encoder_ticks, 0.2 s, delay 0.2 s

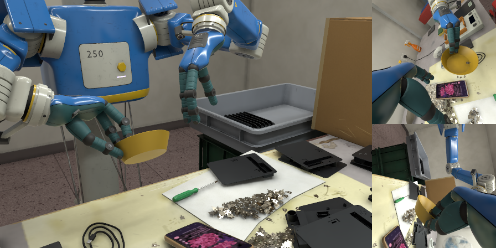R joints 43 43 -16 82 -70 80 80, 621 -143 924, 42 52 -74, -47 83 31, 0, tips 15 39 124, 21 51 126, 4 53 125. L joints 75 41 -49 91 70 -74 2, 641 16 981, 17 12 -98, -57 82 0, 96, tips 15 13 123, 21 -106 124, 4 -106 125. Torso joints 502. Base. Camera 1134 -313 1155, -81 48 -33, 51 86 0
2536,2533,1870,2977,1253,2961,2960,0,15,39,124,21,51,126,4,53,125,2905,2512,1494,3080,2842,1212,2074,96,15,13,123,21,-106,124,4,-106,125,502,0,0,2048

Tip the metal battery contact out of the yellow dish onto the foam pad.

2497,2537,1889,3027,1233,2908,2933,0,20,61,115,20,36,120,4,47,122,2905,2512,1494,3080,2842,1212,2074,96,15,13,122,21,-106,124,4,-106,125,502,0,0,2048
